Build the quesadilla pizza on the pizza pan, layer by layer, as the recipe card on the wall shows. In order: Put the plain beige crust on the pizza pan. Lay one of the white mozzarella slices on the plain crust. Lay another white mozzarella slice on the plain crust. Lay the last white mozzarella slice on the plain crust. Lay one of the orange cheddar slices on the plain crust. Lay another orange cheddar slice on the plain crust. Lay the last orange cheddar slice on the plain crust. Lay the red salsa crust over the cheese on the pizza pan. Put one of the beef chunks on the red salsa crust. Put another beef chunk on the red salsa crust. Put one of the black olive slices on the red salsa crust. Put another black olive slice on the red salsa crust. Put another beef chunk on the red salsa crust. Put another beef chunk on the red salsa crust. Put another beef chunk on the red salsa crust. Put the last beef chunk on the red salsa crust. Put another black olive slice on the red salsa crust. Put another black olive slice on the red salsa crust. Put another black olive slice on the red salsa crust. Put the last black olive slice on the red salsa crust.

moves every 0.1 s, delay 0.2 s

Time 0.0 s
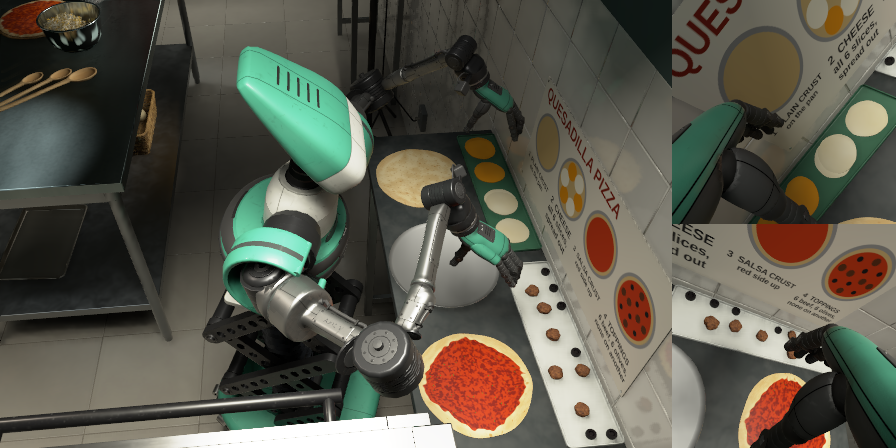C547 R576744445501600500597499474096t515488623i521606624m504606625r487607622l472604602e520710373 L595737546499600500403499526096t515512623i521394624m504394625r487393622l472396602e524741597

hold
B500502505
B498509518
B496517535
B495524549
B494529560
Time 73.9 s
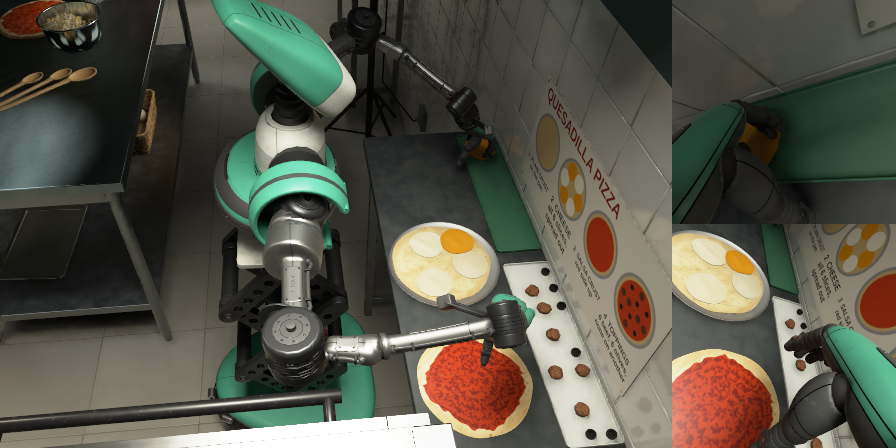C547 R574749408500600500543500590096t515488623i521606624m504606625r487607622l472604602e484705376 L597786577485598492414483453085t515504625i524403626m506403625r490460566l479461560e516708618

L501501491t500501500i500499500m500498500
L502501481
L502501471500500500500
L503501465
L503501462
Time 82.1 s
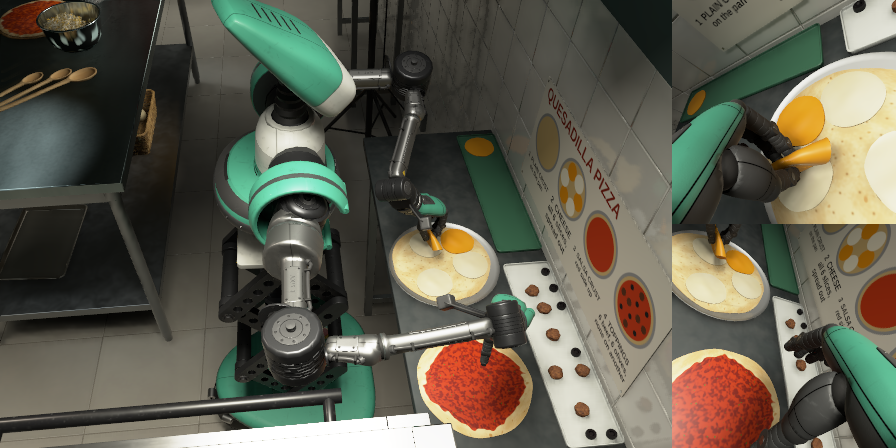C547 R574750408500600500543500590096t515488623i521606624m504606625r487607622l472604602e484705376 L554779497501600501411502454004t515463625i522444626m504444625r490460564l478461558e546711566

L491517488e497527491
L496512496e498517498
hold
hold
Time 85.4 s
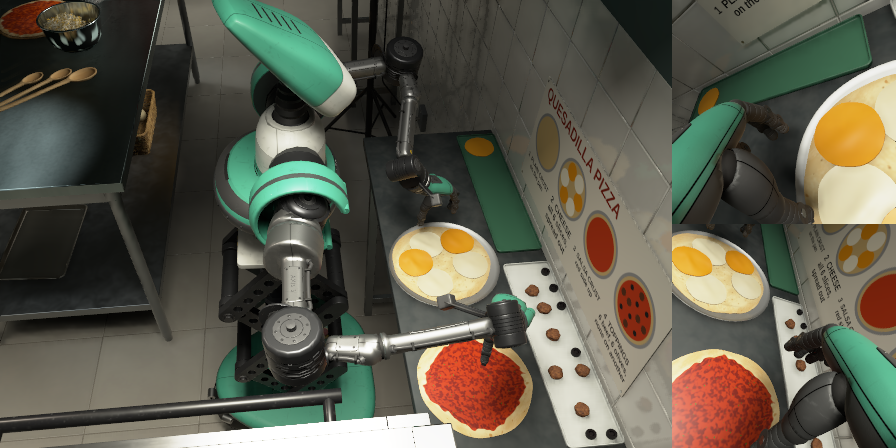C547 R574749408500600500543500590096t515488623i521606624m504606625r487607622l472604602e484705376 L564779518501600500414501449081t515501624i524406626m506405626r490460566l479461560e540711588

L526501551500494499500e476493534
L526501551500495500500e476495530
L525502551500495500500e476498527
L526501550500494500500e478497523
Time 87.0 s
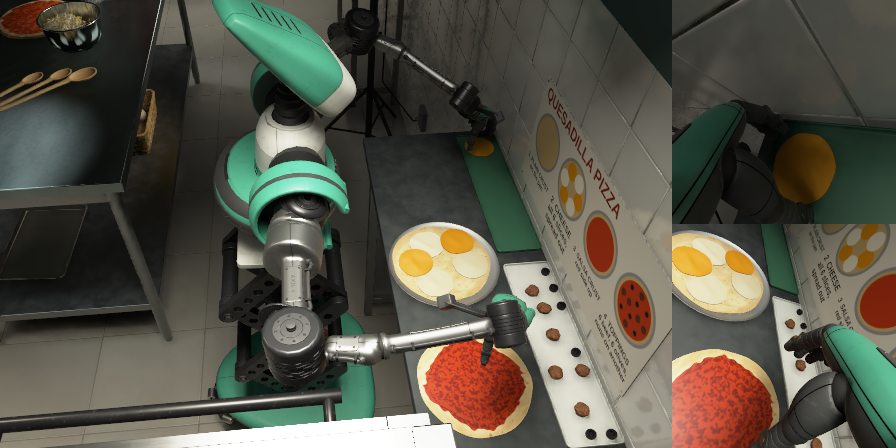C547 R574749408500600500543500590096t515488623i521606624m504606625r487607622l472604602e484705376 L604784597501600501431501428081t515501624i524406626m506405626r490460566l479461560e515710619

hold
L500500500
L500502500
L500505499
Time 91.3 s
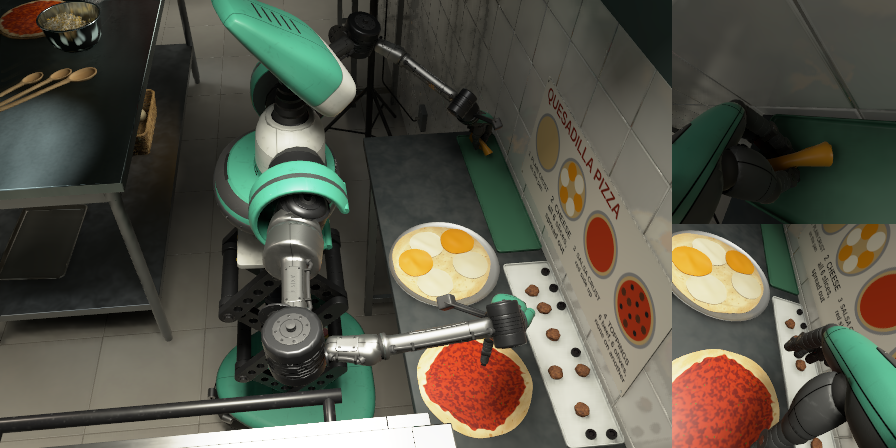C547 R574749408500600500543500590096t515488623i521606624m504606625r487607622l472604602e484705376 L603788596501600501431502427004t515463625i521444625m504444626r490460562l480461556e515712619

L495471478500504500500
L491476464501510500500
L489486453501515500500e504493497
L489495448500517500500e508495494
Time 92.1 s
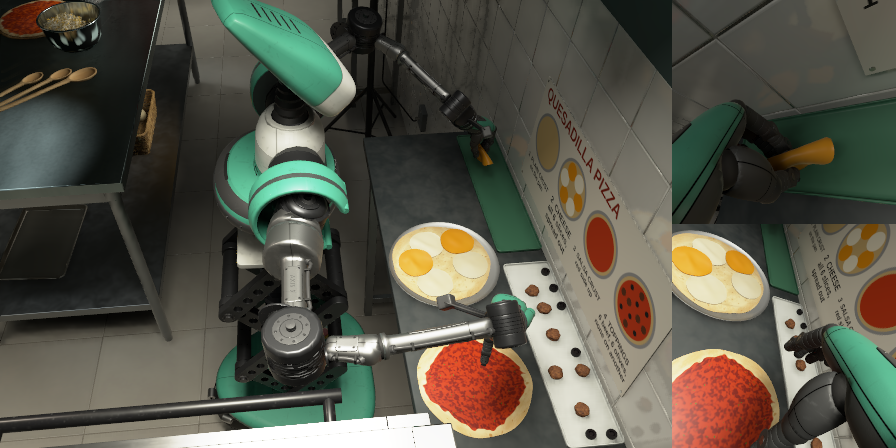C547 R574750408500600500543500590096t515488623i521606624m504606625r487607622l472604602e484705376 L597777571502600501415502447004t515463625i521444625m504444626r490460562l480461556e518708617

L488501446499518500500e517500484
L488502446500518500500e517501484
L489500446500519500500e518500481
L488501447500519501500e518501479
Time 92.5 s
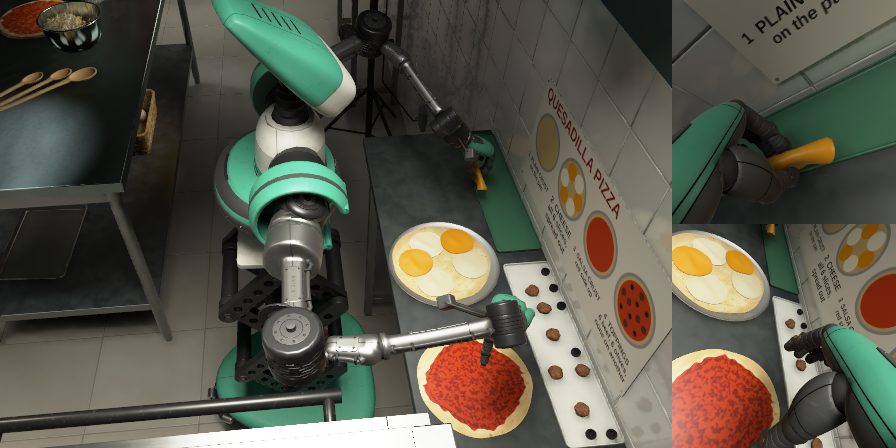C547 R574750408500600500543500590096t515488623i521606624m504606625r487607622l472604602e484705376 L592778548502600501404502472004t515463625i521444625m504444626r490460562l480461556e524707612

L488501447500518500500e518501478
L488501447499518500500e518501475
L487502447499519500500e517502474
L488500446500519500500e517502471
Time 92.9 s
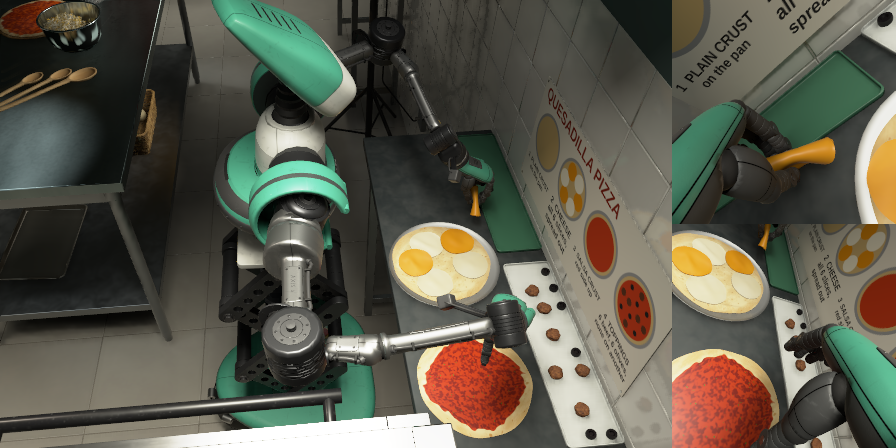C547 R574749408500600500543500590096t515488623i521606624m504606625r487607622l472604602e484705376 L587778525502600501400502499004t515463625i521444625m504444626r490460562l480461556e532708603

L488500447500518500500e516502469
L488501447500518500500e515502467
L488501447499518500500e513502467
L488502448499518500500e511504467
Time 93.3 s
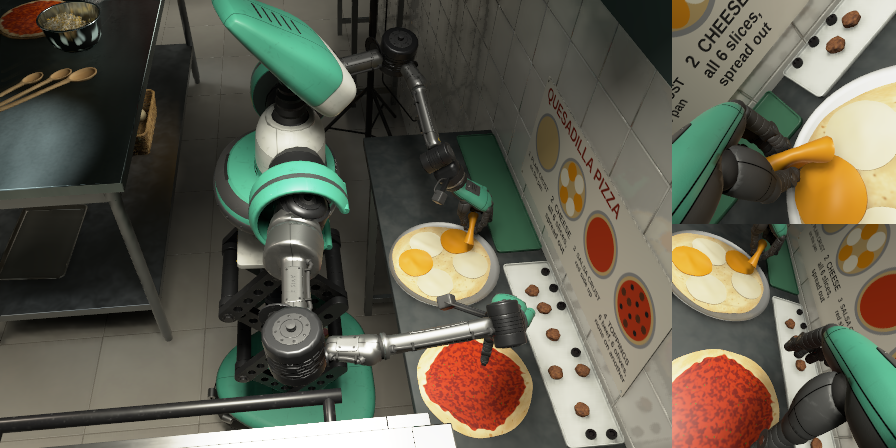C547 R574749408500600500543500590096t515488623i521606624m504606625r487607622l472604602e484705376 L582779502502600500404501526004t515463625i521444625m504444626r490460562l480461556e539708590

L489505452499516500500e509506467
L491510459500512500500
L494515473500506500500
L497516486499502500500
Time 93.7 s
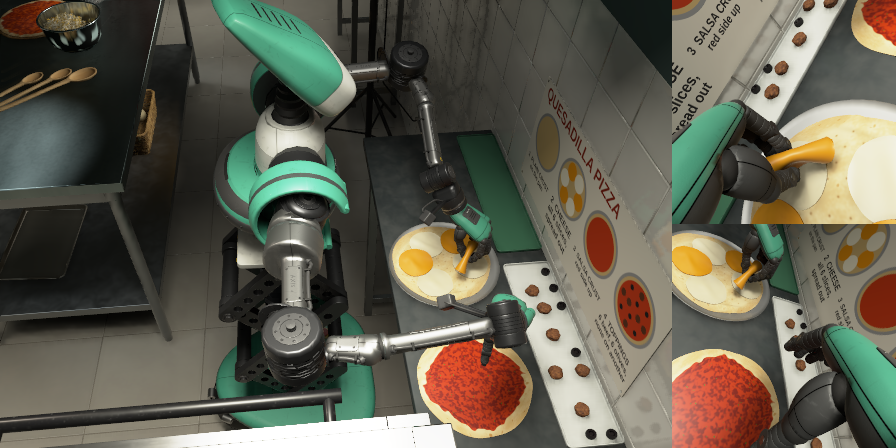C547 R574749408500600500543500590096t515488623i521606624m504606625r487607622l472604602e484705376 L577780480501600500413501550004t516463625i521444625m504444626r490460562l480461556e544710576

L499511495
hold
hold
L500500501
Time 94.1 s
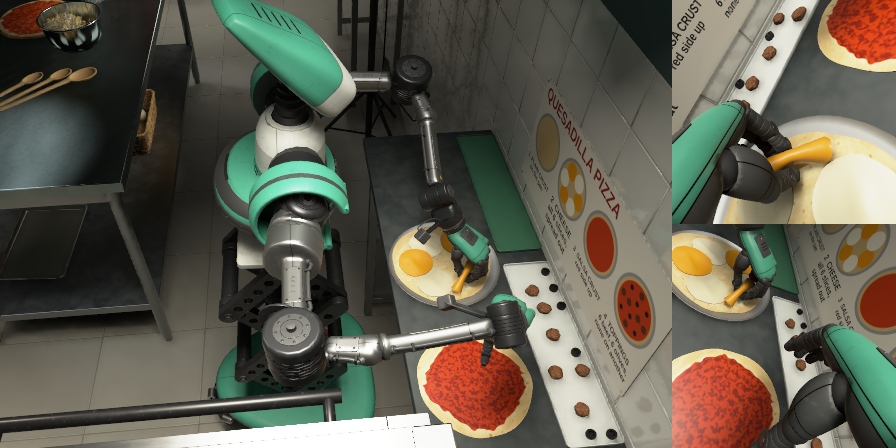C547 R574750407500600500543500590096t515488623i521606624m504606625r487607622l472604602e484705376 L575786472501600499417501555004t516463625i521444625m504444626r490460562l480461556e545714569

hold
Rt500502501i500498501m500497500r500497500l500498501 Lt499503500i503497500m502497500r500500502l500500503
Rt500508501i500492501m500492500r500492500l500494503 Lt499509500i503491500m502491500
Rt500511501i500489501m500488500r500488500l500492504 L500499500t499517499i502486500m501486499r500500502l500500502
Rt500512500i500487500m500488500r500488500 Lt500517500i501483500m500483500r500500502l500500501
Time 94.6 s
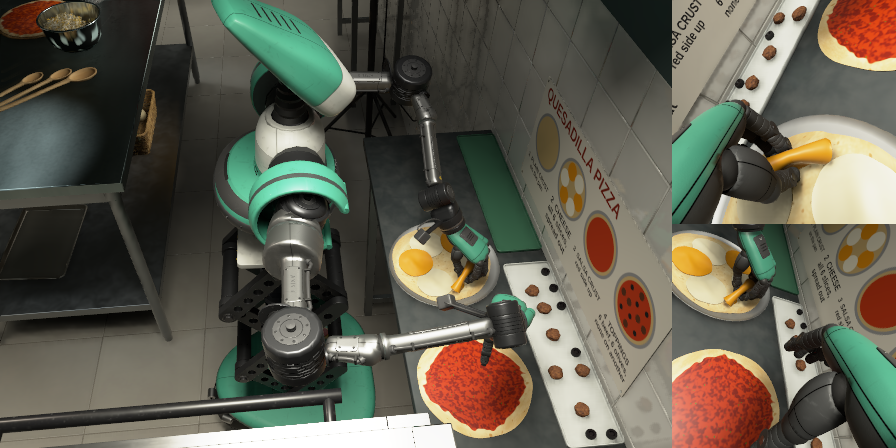C547 R574749408500600500543500590096t515488623i521605624m504606625r488606622l472604603e484705376 L575786472501600499416501555005t515464625i521443625m505443626r490460563l479461557e545714569

Rt500512500i500489500m500488500r500488500l500496502 L500499500t500517500i500483500m500483500
Rt500513500i500488500m500488500r500488500l501493503 Lt500514500i500484500m500484500
Rt500514500i500488500m500488500r500488500l501488503 Li500490500
Rt500513500i500488500m500488500r500488500l500484502
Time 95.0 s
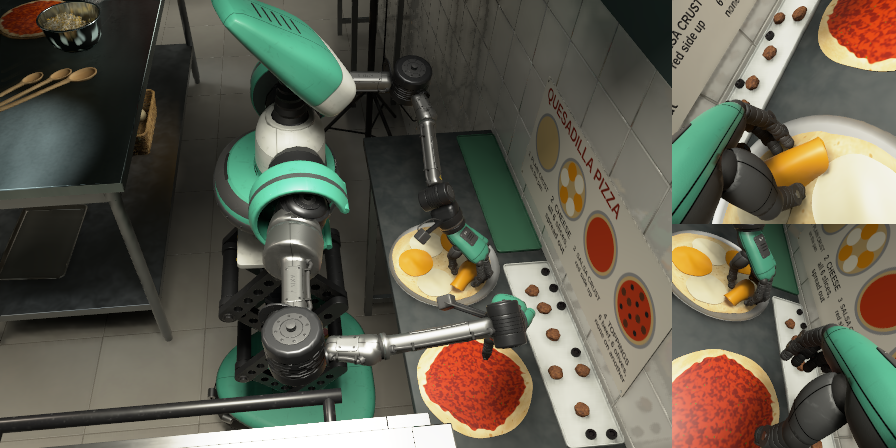C547 R574749408500600500543500590072t515503624i521590625m504591625r488591622l472596606e484705376 L575786472501600499416501555043t515482624i524425625m506424626r491460566l479461559e545714569

Rt500501500i500497500m500496500r500494500l500490500
Rt500508499i500496499m500498499r500495500l500493499
Rt500499500i500497500m500498500r500498500l500499500
Rt500503500i500496500m500495500r500497500l500497500
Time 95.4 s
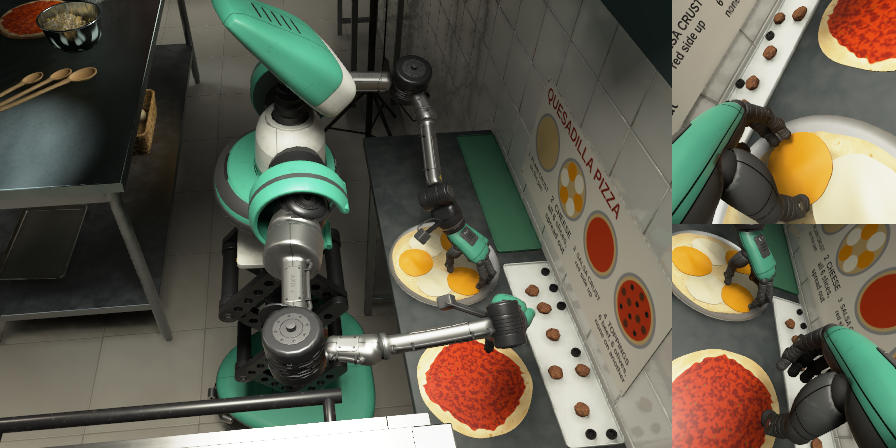C547 R574749408500600500543500590045t515517624i521576626m504577625r488577622l472580609e484705376 L575786472501600499416501555062t514491624i524415625m506414625r491460566l479461559e545714569

Rt500502500r500498500
Rt500509499i500496500m500499500
Rt502522495i500489498m500496499l500499500
Rt500501500i500499500m500499500
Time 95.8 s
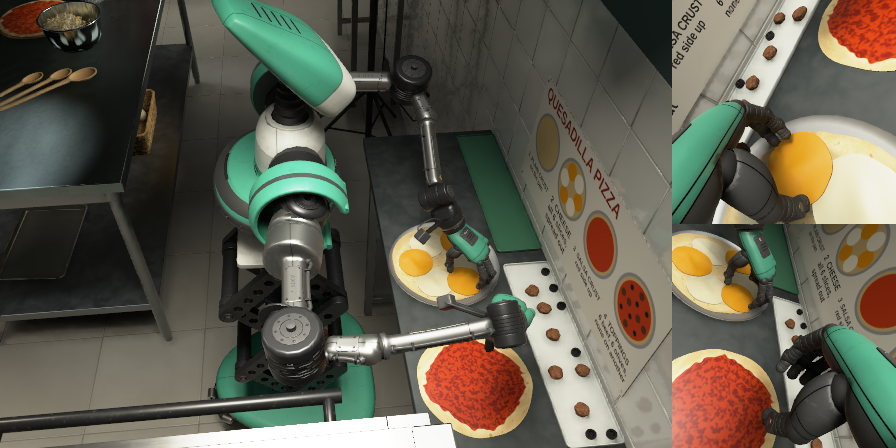C547 R574749408500600500543500590040t515519624i521573625m504574625r488574622l473576609e484705376 L575786472501600499416501555062t514492624i524415625m506414625r491460566l479461559e545714569

Rt499493501i500503500
Ri500506501
L500499500
hold
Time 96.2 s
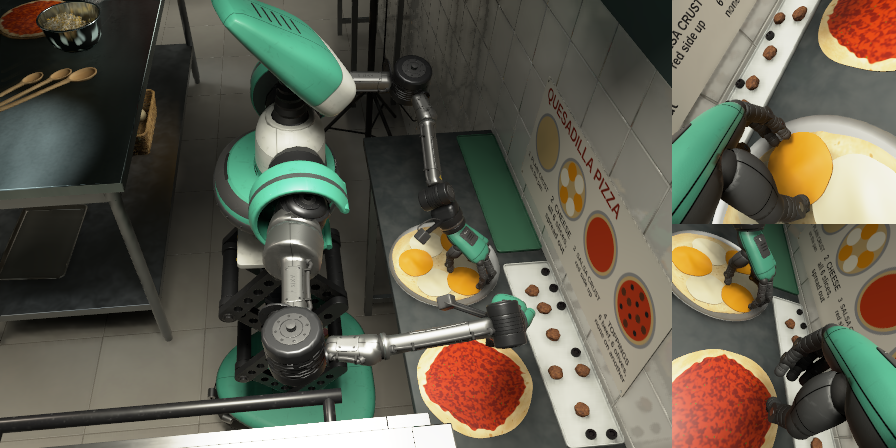C547 R574749408500600500543500590029t515526623i521570625m504572625r488573622l472575609e484705376 L575786472501600499416501555062t514492624i524415625m506414625r491460566l479461559e545714569

L500498500
hold
L499497501
L498487504
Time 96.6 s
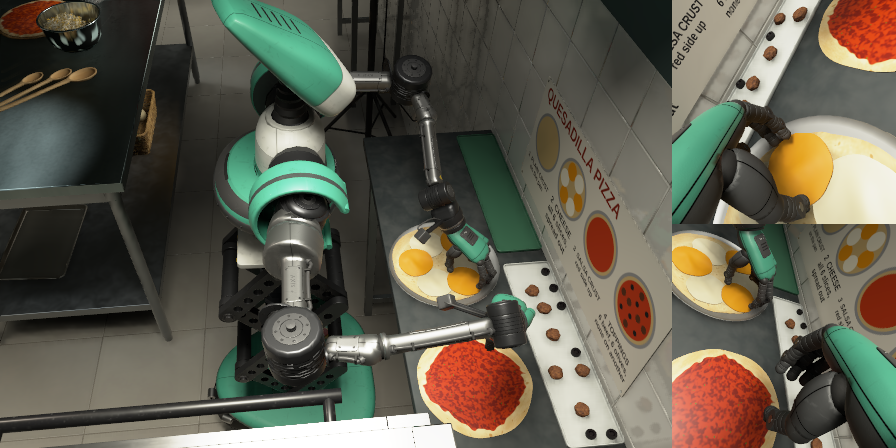C547 R574749408500600500543500590036t514521624i521572625m504572625r488573622l472575609e484705376 L575785472501600499416501555062t514492624i524415625m506414625r491460566l479461559e545714569

L497475510e499483511
L493467522500502500500
L489466534500503500500
L486469543500504500500
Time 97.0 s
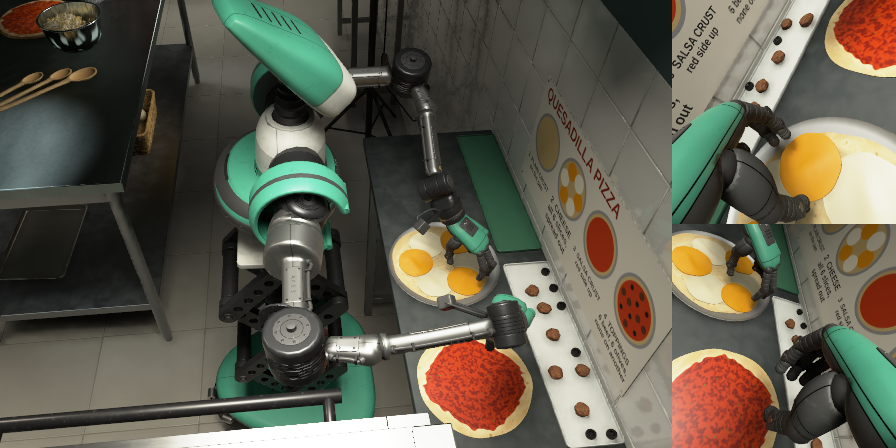C547 R574750407500600500543500590036t514521624i521572625m504572625r488573622l472575609e484705376 L574778475501600499417502555062t515492624i524415625m506414625r491460566l479461559e545710572

L484473548501505501500e479483549
L484475550501505501500e473481550
R500501501500499500500 L484475549501505501500
R498508507500496500500 L484476549501505501500
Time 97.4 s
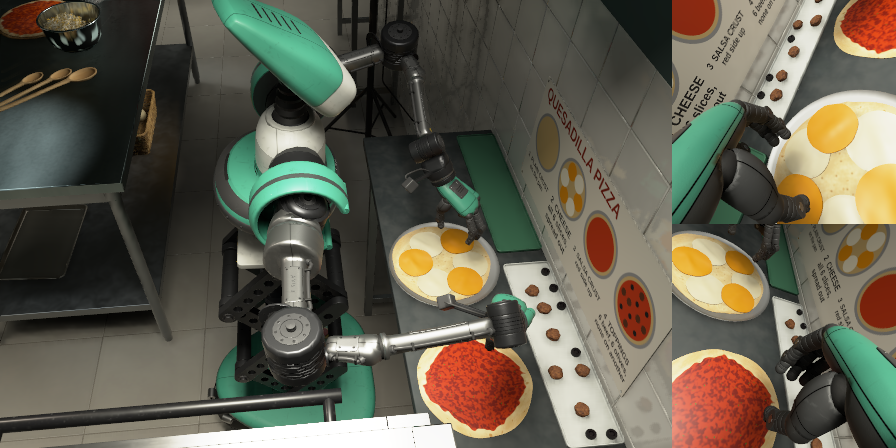C547 R574749408500600500543500590036t514521624i521572625m504572625r488573622l472575609e484705376 L569766494502600499420502560062t515492624i524415625m506414625r491460566l479461559e539703590

R497517513500491500500 L484477549501505501500
R496524520499487500500 L484476550501505501500
R496529524499484500500 L484476550501505501500
R495531525499483500500 L484476549500505501500
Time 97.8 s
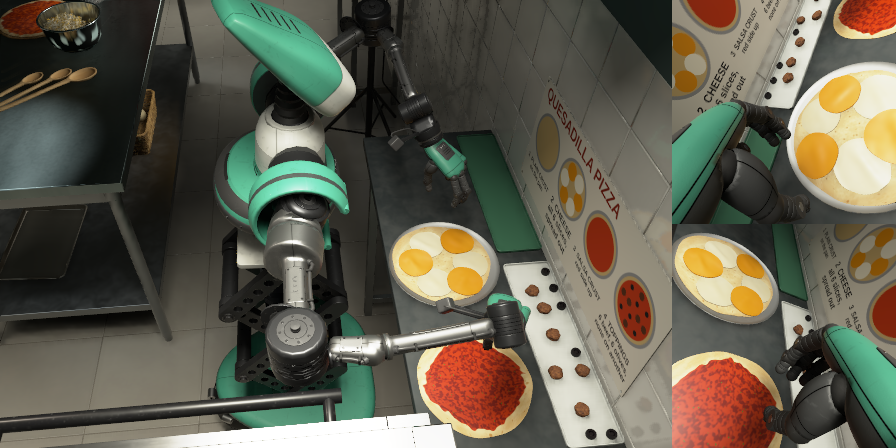C547 R573754411500600500534500594036t514521624i521572625m504572625r488573622l472575609e485705376 L562755514502600499424502565062t515492624i524415625m506414625r491460566l479461559e523698611

R495531525499484500500 L484476549500505502500
R495531525500484500500 L484475549501505502500
R495531524500484500500 L484476549501505501500
R495530522499487500500 L486477546501505501500
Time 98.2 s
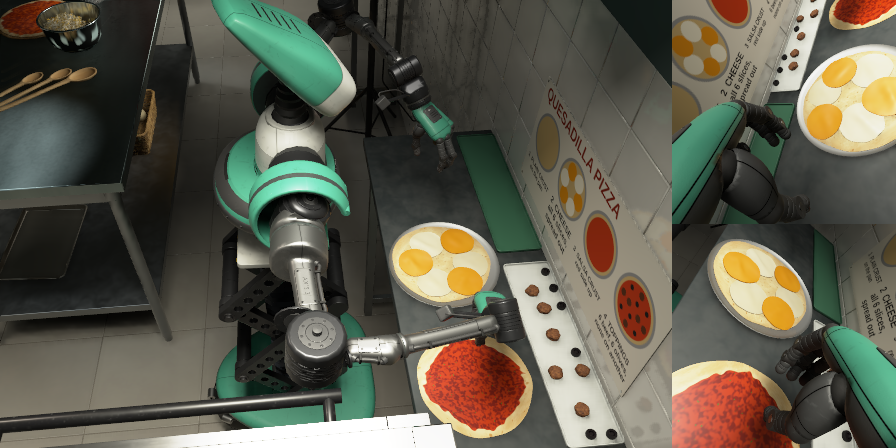C547 R571767422500600499511501599036t514521624i521572625m504572625r488573622l472575609e492708376 L556745535501600499429501570062t515492624i524415625m506414625r491460566l479461559e501700626

R496529519499491500500 L487479542501504501500
R497524514500495500500 L490484533501504501500
R498518509 L493489523
R500510504 L496494512
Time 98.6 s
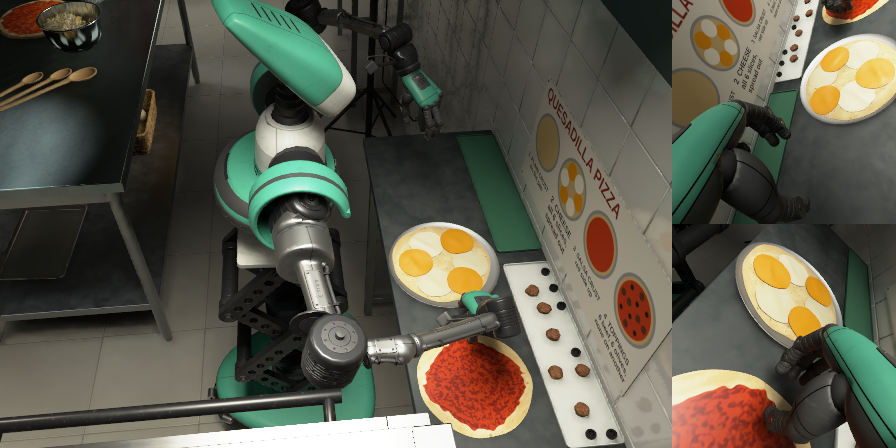C547 R569780431500600498493502600036t514521624i521572625m504572625r488573622l472575609e499712378 L550736554501600500433501574062t515492624i524415625m506414625r491460566l479461559e479705632

hold
hold
hold
R499500500
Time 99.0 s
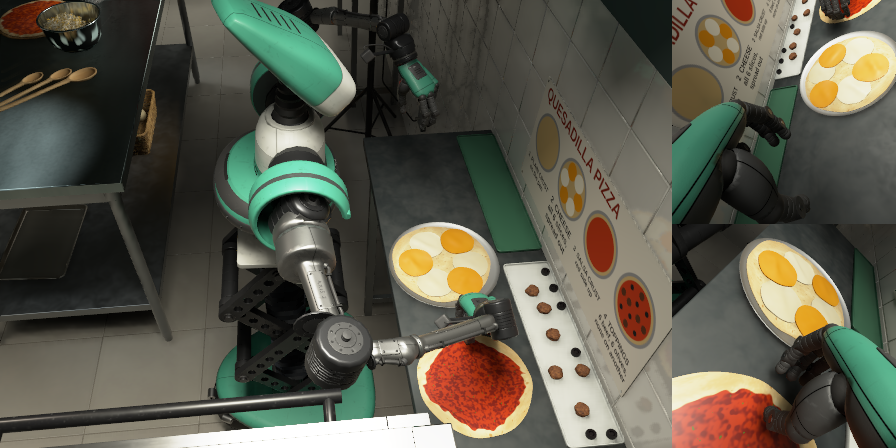C547 R569784432500600499492501600036t514521624i521572625m504572625r488573622l472575609e501714378 L548734558501600500435500576062t515492624i524415625m506414625r491460566l479461559e474706633

R499502500
R500504499
R500505499
R500505500
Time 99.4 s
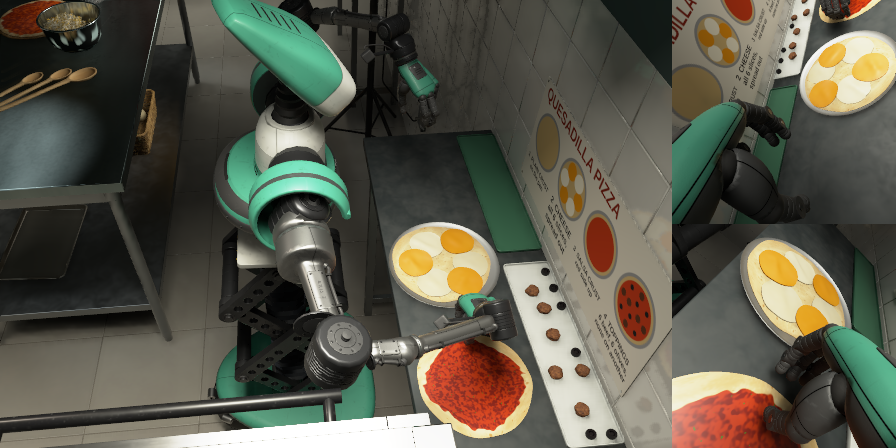C547 R569784432500600499493501600036t514521624i521572625m504572625r488573622l472575609e501714378 L548734558500600500434500576062t515492624i524415625m506414625r491460566l479461559e474706633

R499505500
R499504500
R500504500
R500505500
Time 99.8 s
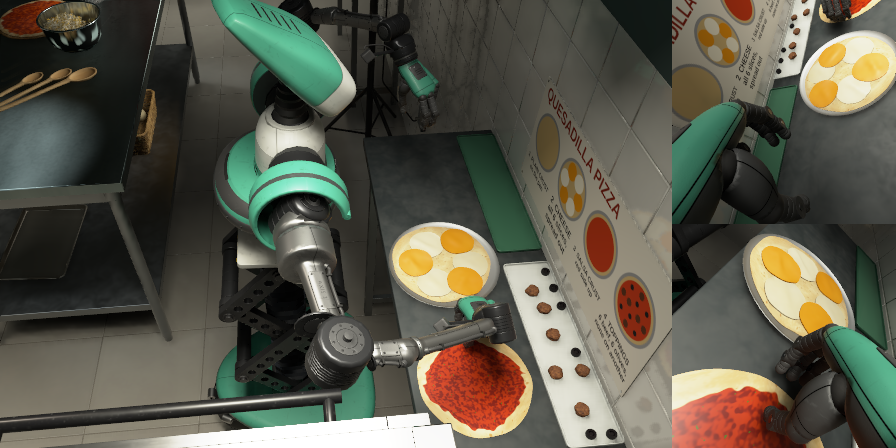C547 R568787432500600499492501600036t514521624i521572625m504572625r488573622l472575609e501714378 L549734558500600500434500576062t515492624i524415625m506414625r491460566l479461559e474706633

R500505500
R500505500
R500505500
R500505500
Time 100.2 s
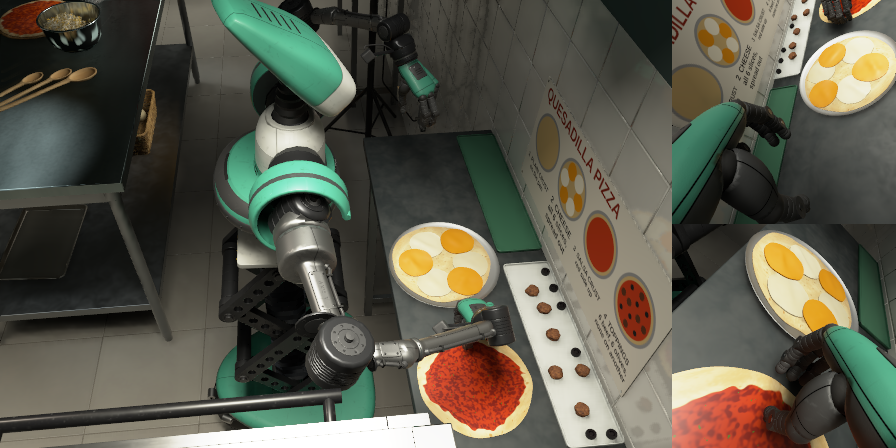C547 R568789432500600499492501600036t514521624i521572625m504572625r488573622l472575609e501715378 L549734558500600500434500576062t515492624i524415625m506414625r491460566l479461559e474706633

R500505500
R500500500t500500501
hold
Rt501500501
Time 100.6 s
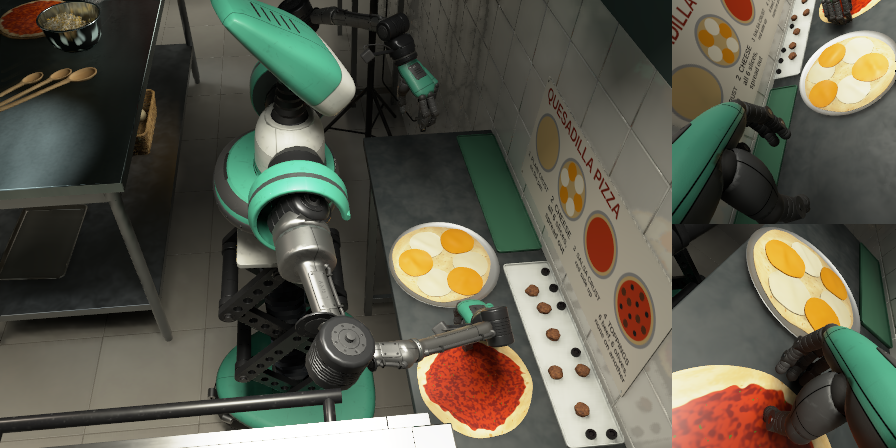C547 R568790432500600498493502600036t515521624i521572625m504572625r488573622l472575609e502715379 L548734558500600500434500576062t515492624i524415625m506414625r491460566l479461559e474706633

R500500500
hold
hold
R500502500
R500503500
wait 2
Rt500506499i500495500m500495500r500495500l500495500
hold
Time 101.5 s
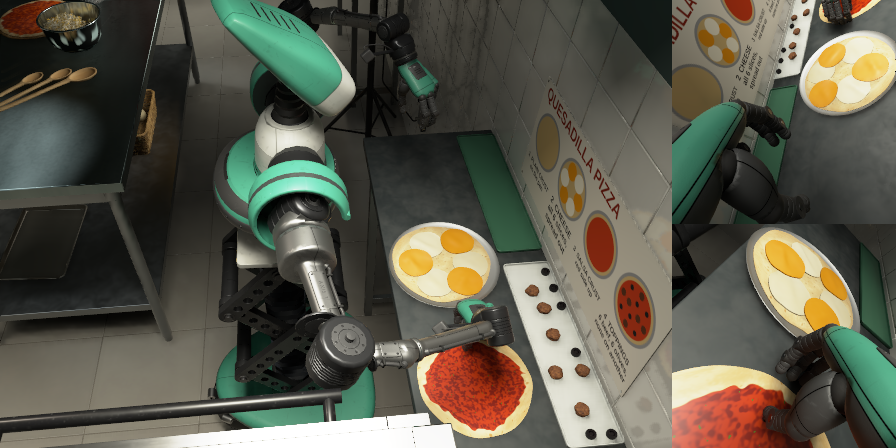C547 R569790432500600498493502600036t515521625i521572625m504572625r488573622l472575609e502715379 L548734558500600500434500576062t515492624i524415625m506414625r491460566l479461559e474706633

Rt500506500i500495500r500495500l500495500
Rt500501500i500495500m500495500r500495500l500495500
Ri500495500r500495500l500495500
Ri500495500m500495500r500495500l500495500
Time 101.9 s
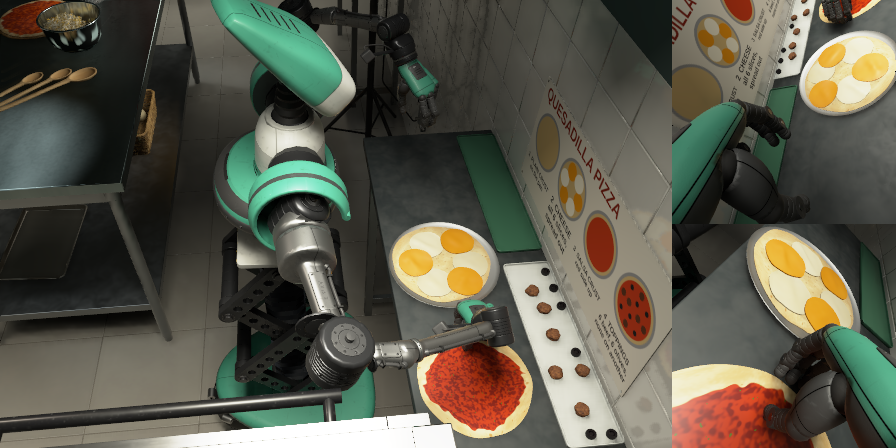C547 R569790432500600498493502600029t515523625i521567625m504567625r488568622l472570609e502715378 L548734558500600500434500576062t515492624i524415625m506414625r491460566l479461559e474706633

Ri500495500m500495500r500495500l500495500
Rt500501500i500495500m500495500r500495500l500495500
Ri500495500m500495500r500495500l500495500
R500503500i500494500m500495500r500495500l500495500
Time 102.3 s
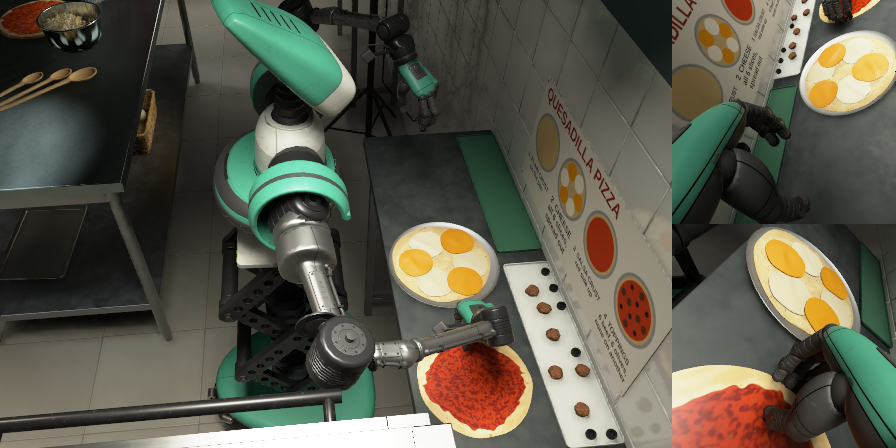C547 R569790432500600498493502600024t515522625i521561626m504561625r488561622l472563609e502715379 L548734558500600500434500576062t515492624i524415625m506414625r491460566l479461559e474706633

Ri500494500m500495500r500495500l500495500
Ri500494500m500495500r500495500l500495500
Ri500494499m500495500r500494500l501495500
Ri500493499m500495500r500494500l501495500
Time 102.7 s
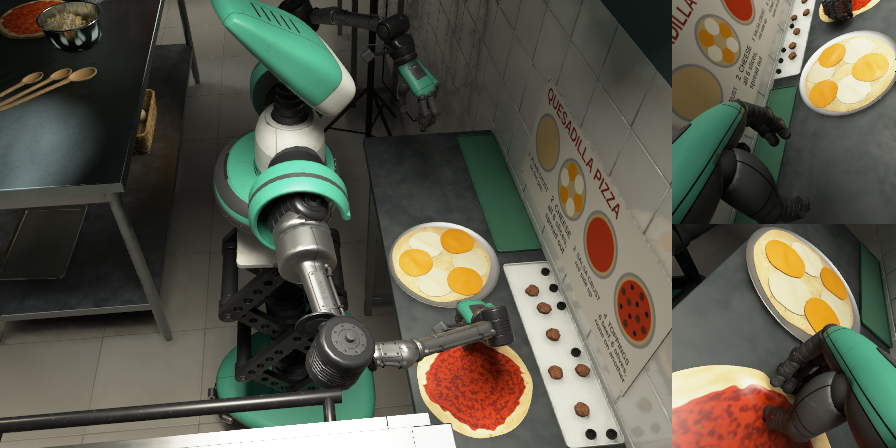C547 R569790432500600498493502600018t515521625i521554626m504555625r488555622l472557609e502715379 L548734558500600500434500576062t515492624i524415625m506414625r491460566l479461559e474706633

Rm500495500r500494500l500495500
Rt500506500i500499500m500499500l500496500
Rt501511499i500498499m500499499
Rt501516498i500496499m500497499
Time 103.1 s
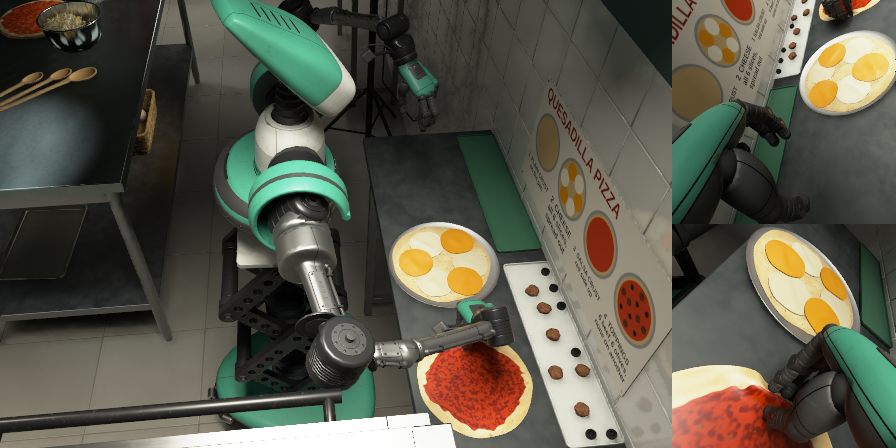C547 R569790432500600498493502600011t515522625i521547624m504549626r487548622l472551609e502715379 L548734558500600500434500576062t515492624i524415625m506414625r491460566l479461559e474706633

Rt501515497
hold
Rt501510498i499498499m500497499
hold
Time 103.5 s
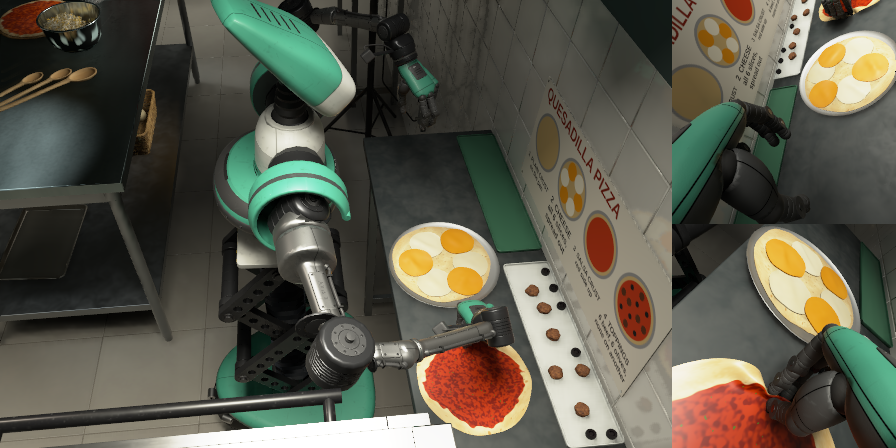C547 R569790432500600498493502600001t515530624i521544623m504546625r488547622l472549609e502715378 L548734558500600500434500576062t515492624i524415625m506414625r491460566l479461559e474706633

hold
Rt501511498
R499497504
R499487509i500498499
R499476515
R497470522
R496470527t501510497
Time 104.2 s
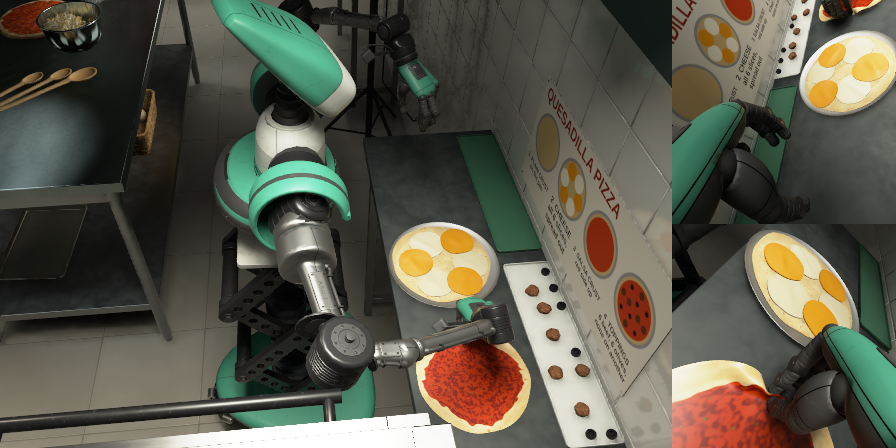C547 R568788434500600498492502600000t515531625i520545624m504545624r488547622l472549609e501715378 L549734558500600500434500576062t515492624i524415625m506414625r491460566l479461559e474706633

R497472530
R497476533
R497480536
R497484537
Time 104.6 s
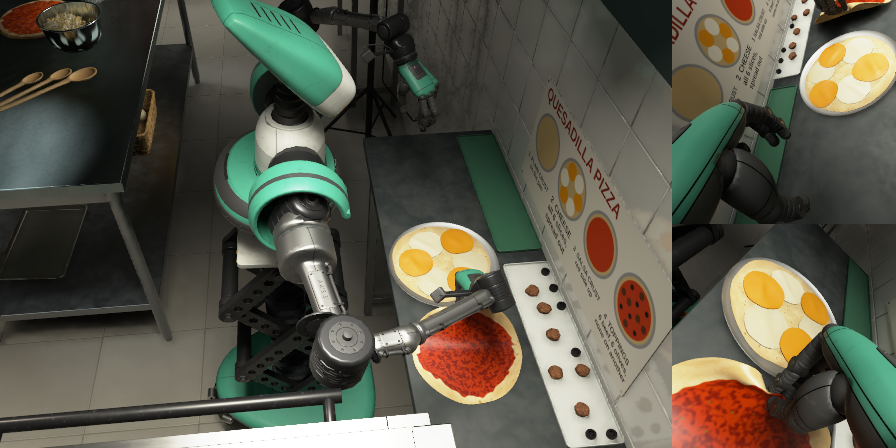C547 R567775444500600498493502600000t515531625i521545624m504545624r488547622l472549609e503714379 L548734558500600500434500576062t515492624i524415625m506414625r491460566l479461559e474706633

R496489539
R496494540
R496497541
R496499540e525506514
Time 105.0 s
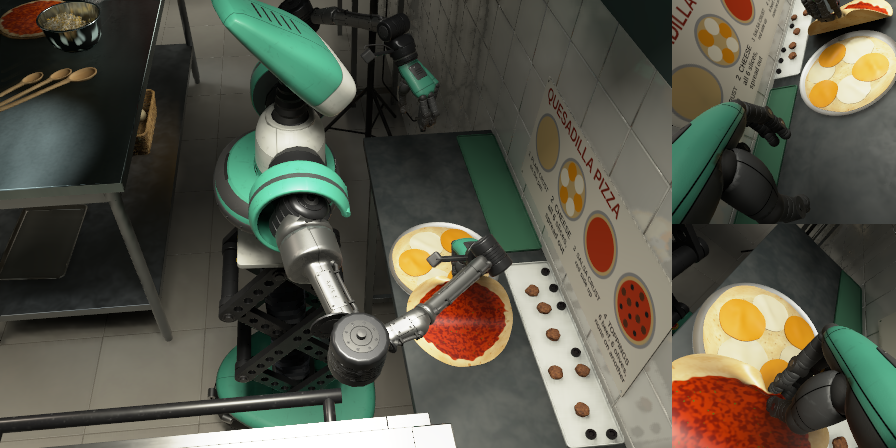C547 R566769460500600498493502600000t515531624i521545624m504545624r488547622l472549609e510716381 L549734558500600500434500576062t515492624i524415625m506414625r491460566l479461559e474706633

R496500540
R496500540501500501500
R496501541
R497504540500500500500
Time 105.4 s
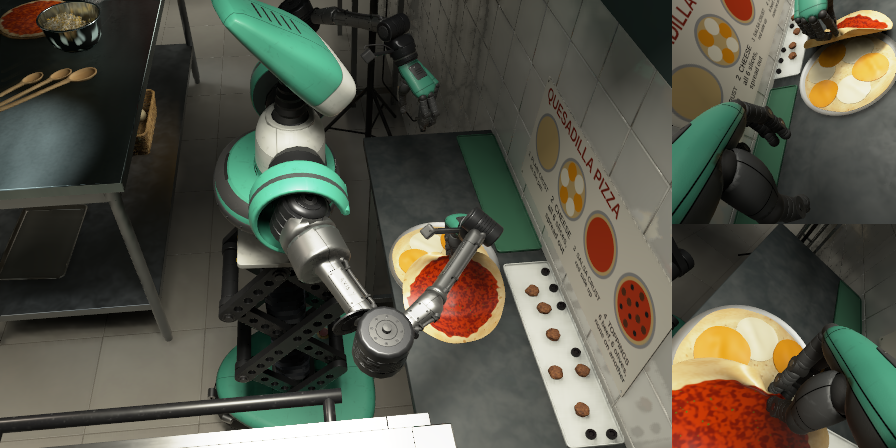C547 R565768477501600498493502600000t515531624i521545624m504545624r488547622l472549609e520719387 L549734558500600500434500576062t515492624i524415625m506414625r491460566l479461559e474706633

R497509539
R497515536
R497522532e518510522
R497527529
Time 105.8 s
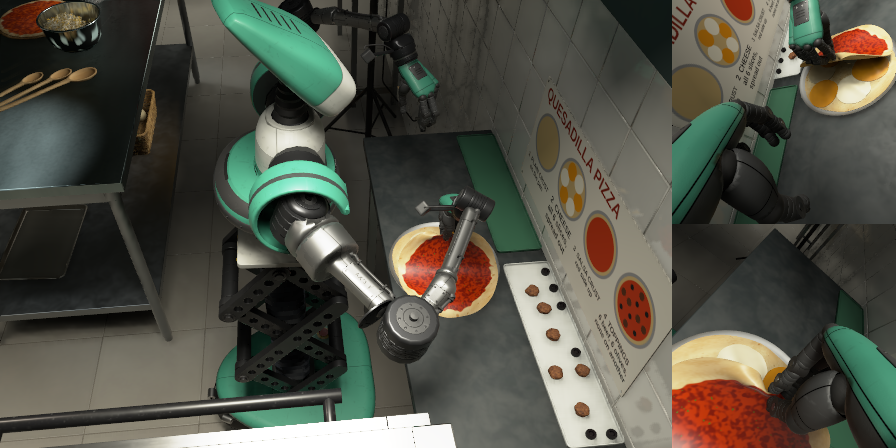C547 R564770494500600498493502600000t515531624i521545624m504545624r488547622l472549609e532724397 L549734558500600500434500576062t515492624i524415625m506414625r491460566l479461559e474706633

R498529526
R498526521
R499521516
R499513510
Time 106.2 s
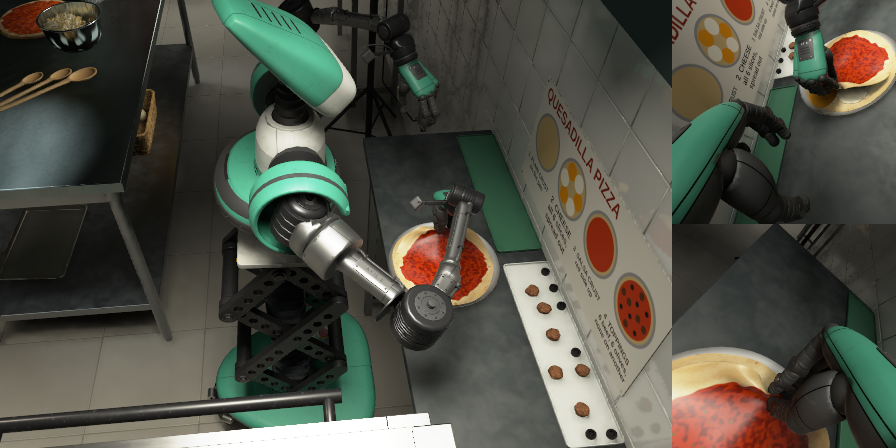C547 R563781507500600499493501600000t515531624i521545624m504545624r488547622l472549609e538729406 L549734558500600500434500576062t515492624i524415625m506414625r491460566l479461559e474706633

R499506504
hold
hold
R500499500
